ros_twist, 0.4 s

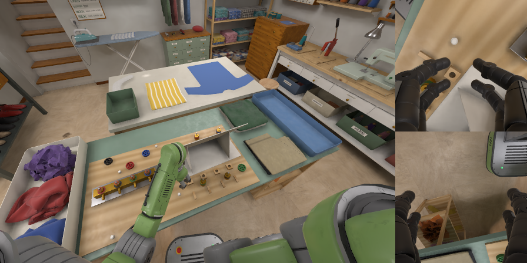R 106 -497 158, 0 0 -100, 0 100 0, 126, tips 18 -74 147, 18 74 147, -18 74 147, -18 -74 147. L 397 55 117, 0 1 -100, 64 77 1, 31, tips 18 24 147, 18 -23 146, -18 -24 146, -18 24 146. Base. Camera 108 -9 825, 65 -7 -76, -10 -99 0

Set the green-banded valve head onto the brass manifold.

right_twist: {linear: {x: 0.000, y: 0.000, z: 0.000}, angular: {x: 0.00, y: 0.00, z: 0.00}}
right_gripper: {position: 0.126}
right_thumb: {thumb_x: 0.000, thumb_y: 0.000, thumb_z: 0.000}
right_index: {index_x: 0.000, index_y: 0.000, index_z: 0.000}
right_middle: {middle_x: 0.000, middle_y: 0.000, middle_z: 0.000}
right_ring: {ring_x: 0.000, ring_y: 0.000, ring_z: 0.000}
left_twist: {linear: {x: 0.009, y: -0.191, z: -0.021}, angular: {x: -0.01, y: 0.01, z: 0.83}}
left_gripper: {position: 0.032}
left_thumb: {thumb_x: 0.000, thumb_y: 0.000, thumb_z: 0.000}
left_index: {index_x: 0.000, index_y: 0.000, index_z: 0.000}
left_middle: {middle_x: 0.000, middle_y: 0.000, middle_z: 0.000}
left_ring: {ring_x: 0.000, ring_y: 0.000, ring_z: 0.000}
cmd_vel: {linear: {x: 0.000, y: 0.000}, angular: {z: 0.000}}
